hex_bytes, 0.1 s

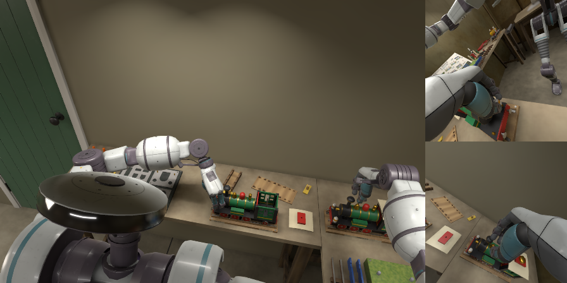R 559 858 712, 0 100 0, 21 0 98, 16, tips 21 40 153, 34 76 155, 9 76 155. L 20 1014 796, 16 99 -5, -46 12 88, 6, tips 21 -45 153, 34 -72 155, 9 -71 155. Base. Camera 1115, 0 64 77, 100 -1 0

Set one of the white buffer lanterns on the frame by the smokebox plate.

800800800800800800DCE8008008008008008008008008007FE7FC81D7E98267FFFFF800800800800800800800800800800800800
